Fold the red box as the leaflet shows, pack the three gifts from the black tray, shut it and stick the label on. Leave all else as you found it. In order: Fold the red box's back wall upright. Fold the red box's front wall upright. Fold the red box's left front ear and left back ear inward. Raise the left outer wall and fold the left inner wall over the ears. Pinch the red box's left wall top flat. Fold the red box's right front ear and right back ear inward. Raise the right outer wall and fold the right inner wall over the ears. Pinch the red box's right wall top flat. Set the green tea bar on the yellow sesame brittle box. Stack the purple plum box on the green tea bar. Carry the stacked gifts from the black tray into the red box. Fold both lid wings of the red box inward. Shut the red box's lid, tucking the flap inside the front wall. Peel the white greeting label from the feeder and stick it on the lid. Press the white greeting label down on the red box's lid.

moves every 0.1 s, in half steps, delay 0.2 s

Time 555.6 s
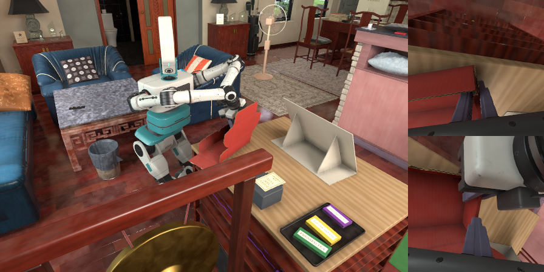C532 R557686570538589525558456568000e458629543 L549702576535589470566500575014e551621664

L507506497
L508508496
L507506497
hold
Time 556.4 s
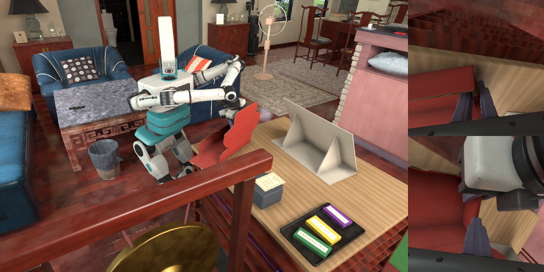C532 R557686569536590525558457569000e458628543 L550702576535589470566500575014e551621664

R463448465503500499500
R442458446506502499500
R425474432509506501540
R411482428515514503540e407494434
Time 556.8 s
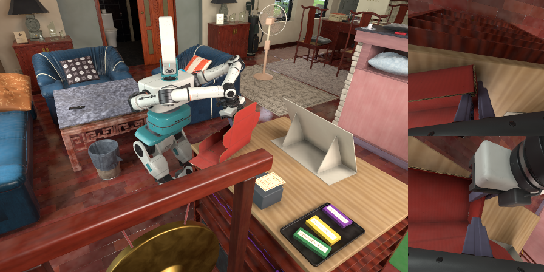C532 R551679564535590526558458569008e451625538 L550702576534589470566500575009e551621664

R403490432523524506540e397500438 L499500502
R399498439533536512540e395510445 L492500509
R398506448541548518540e396518454 L482502516500502500500
R398508455546556521529e390524462 L478502519
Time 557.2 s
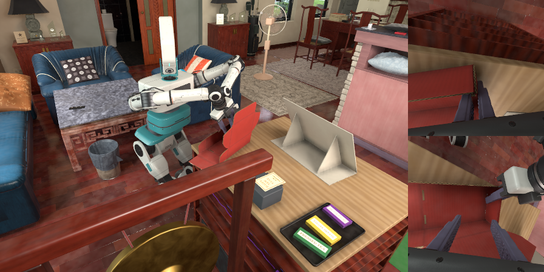C532 R528676546537586535572450548098e428625524 L549702577534589470566500575009e551621665

R398508458550560522500e388528470 L479500520
R408510461551560520500e391534479 L487500513
R421516463553556519500e400540488
R439522466551554513500e410544494
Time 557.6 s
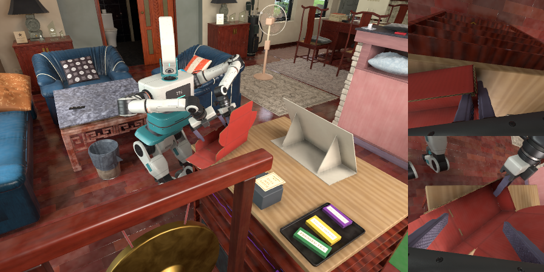C532 R506677537544577547589454492127e403631517 L545702580534589470567500574009e551620667

R452524467549552509500
R461526469549550507500
R469530467548548504500
R478536468545544501500
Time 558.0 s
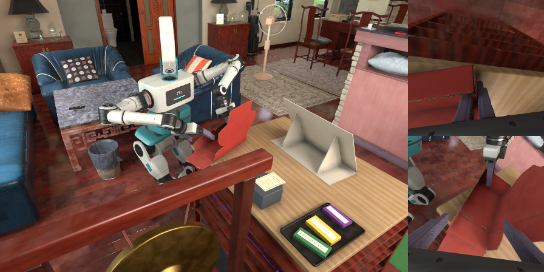C532 R495682530557562553580471448127e383642517 L545702580534589470567500574009e551620667

R486542474539538503500
R502554482528528502500
R516562491519520501500
R512542496509510501500
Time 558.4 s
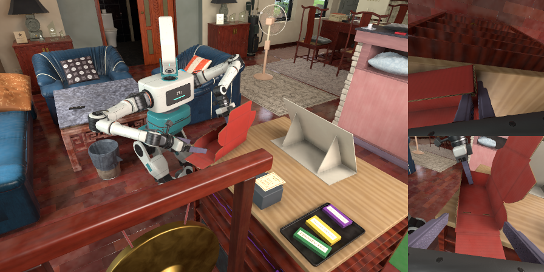C532 R491690524573547550559495419127e373650519 L545702580534589470567500574009e551620667

hold
hold
hold
hold
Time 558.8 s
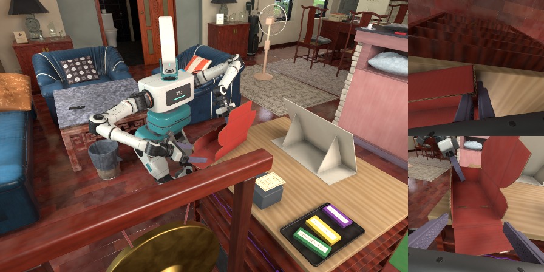C532 R493697523576544548553500415127e374652519 L545702580534589470567500574009e551620667

hold
hold
L496498502
hold
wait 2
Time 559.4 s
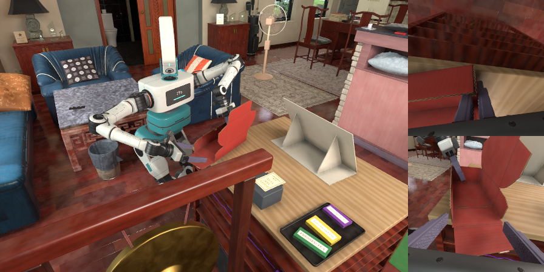C532 R493697523576544548553500415127e374652519 L545702581534589470567500575009e551620667

R517514521e509494497
R532526539500502500500
R534520521
R529506493
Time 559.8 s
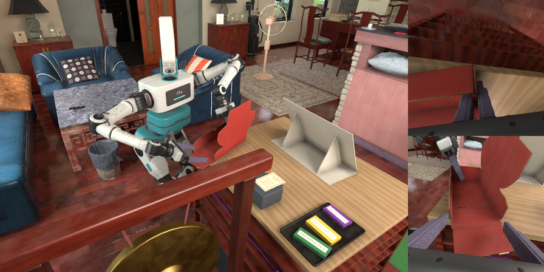C532 R497700527576544547553500415127e376651518 L545702581534589470567500574009e551620667

R526500479
R525500478
R523500480
R520500485500498500500
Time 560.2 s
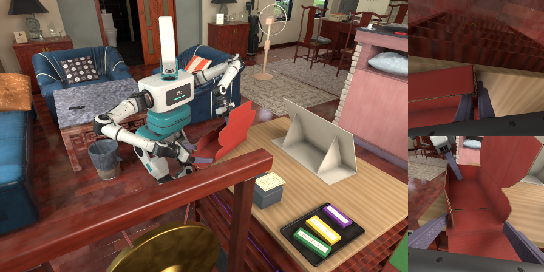C532 R503701525576544548553500415128e383651516 L545702581535589471565499576009e551619666

R516500498500488500500
R514502512500476500500
R514500519500470500500
R510498524500470500472e557496495
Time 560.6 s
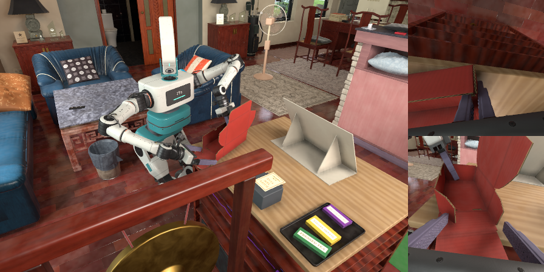C532 R506701524572544553559500419128e391652514 L545702581535589470566500575009e551619666

R500498524498480499500
R493498524498490499460 L500498500
R491498523500496500460
R499498523500498500490
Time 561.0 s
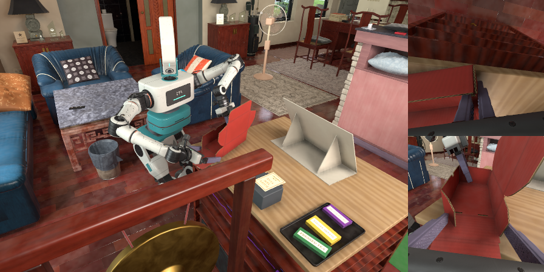C532 R507701529561544566573500432122e399651513 L545702581534589470567500575009e551620667

R507498522500500500490
R516498523502500501460
R522498525503500499460
R525498527
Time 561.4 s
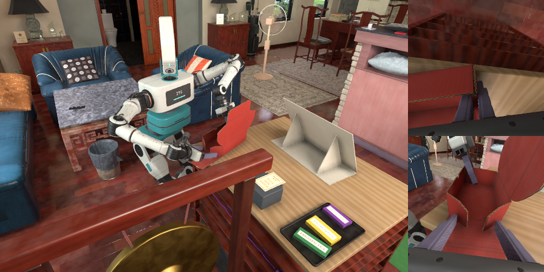C532 R507700533560544566574500433088e399651513 L545702581534589470567499575009e551620667

R529498532500500500500
R531500536500500500520
R527500531
R523500523500500500528e519494501
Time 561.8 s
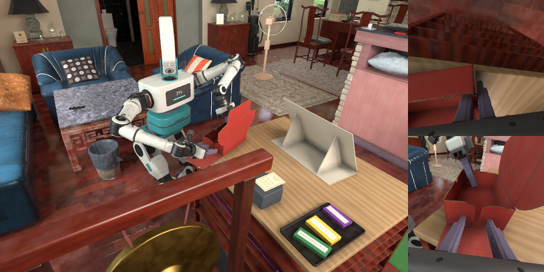C532 R514700540560544567574500433069e403651513 L545702581534589470567499575009e551620667

R516500516e516490501
R511498512500500500507e509494501
Le497494501
R500500500500500500460
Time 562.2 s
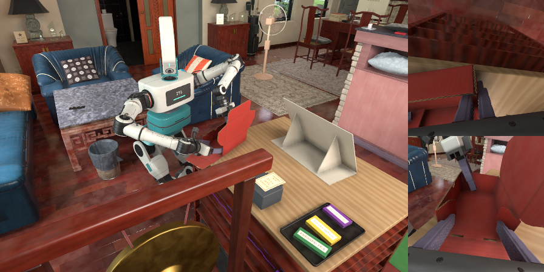C532 R517700544560544567574500433103e406650513 L545702581534589470566499575009e551620667

R487498487500500500490
R474498470500500500490
R456492451498500499460
R443486437497500501460
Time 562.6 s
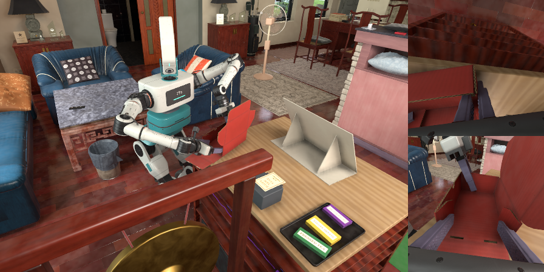C532 R516700542560544567574500433084e404650513 L545702581534589470567500574009e550619666

R438482431498500503460
R438478431496500507460
R438478431493500507460e472480505
R438478431490500508460
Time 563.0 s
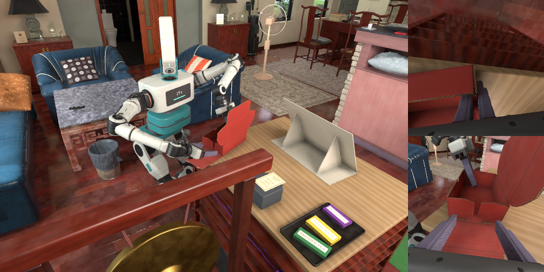C532 R502696526559547565574500433057e395649513 L545702581534589470567500574009e550619667

R436486430487498513460
R438498434484498516460 L500500500499500502500
R451514445485500514466 L500500500495500504500
R463530458487500513500 L500498500490500508500
